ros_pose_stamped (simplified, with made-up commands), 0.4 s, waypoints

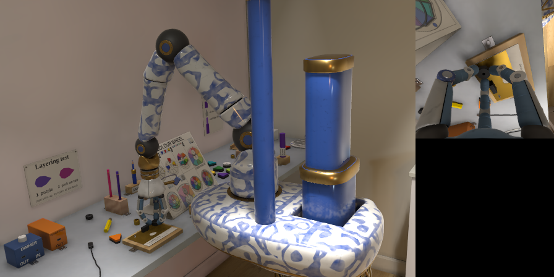R 387 94 40, -1 0 -100, -54 84 0, 22, tips 0 -21 146, 15 9 147, -16 9 147. Base. Camera -543 996 644, 59 -77 -26, -80 -59 -6
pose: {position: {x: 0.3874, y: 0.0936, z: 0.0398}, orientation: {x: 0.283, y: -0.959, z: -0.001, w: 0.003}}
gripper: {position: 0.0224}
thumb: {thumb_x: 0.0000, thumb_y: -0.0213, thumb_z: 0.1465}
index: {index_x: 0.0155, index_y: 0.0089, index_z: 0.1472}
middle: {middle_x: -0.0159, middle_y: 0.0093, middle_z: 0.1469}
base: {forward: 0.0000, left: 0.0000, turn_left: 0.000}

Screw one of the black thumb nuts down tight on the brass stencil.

pose: {position: {x: 0.3882, y: 0.0935, z: 0.0388}, orientation: {x: -0.125, y: -0.992, z: 0.002, w: 0.004}}
gripper: {position: 0.0038}
thumb: {thumb_x: 0.0000, thumb_y: -0.0073, thumb_z: 0.1415}
index: {index_x: 0.0025, index_y: 0.0019, index_z: 0.1402}
middle: {middle_x: -0.0009, middle_y: 0.0003, middle_z: 0.1389}
base: {forward: 0.0000, left: -0.0001, turn_left: 0.000}
